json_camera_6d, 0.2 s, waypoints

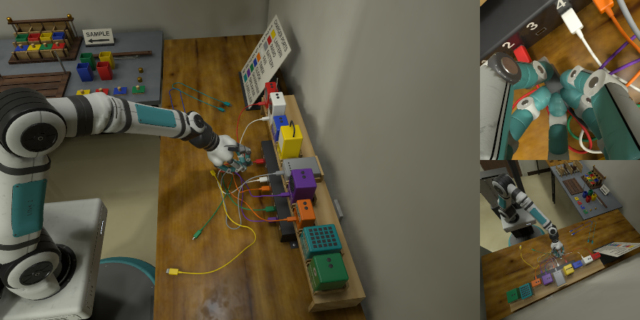R 5 16 1067, 59 44 68, -79 46 39, 10, tips 0 -24 147, 12 -3 148, 5 5 145, -6 5 145, -14 -3 148. Base. Camera 906, 1 -63 -78
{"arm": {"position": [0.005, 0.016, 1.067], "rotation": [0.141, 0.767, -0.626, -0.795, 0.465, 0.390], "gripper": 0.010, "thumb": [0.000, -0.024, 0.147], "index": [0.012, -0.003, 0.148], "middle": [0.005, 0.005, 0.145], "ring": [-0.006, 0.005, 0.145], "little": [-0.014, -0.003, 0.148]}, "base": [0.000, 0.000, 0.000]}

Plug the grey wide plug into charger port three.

{"arm": {"position": [0.011, 0.018, 1.071], "rotation": [0.133, 0.768, -0.626, -0.801, 0.455, 0.388], "gripper": 0.000, "thumb": [0.000, -0.015, 0.142], "index": [-0.004, 0.001, 0.139], "middle": [-0.002, -0.003, 0.139], "ring": [0.002, -0.003, 0.140], "little": [0.000, 0.000, 0.140]}, "base": [0.000, 0.000, 0.000]}
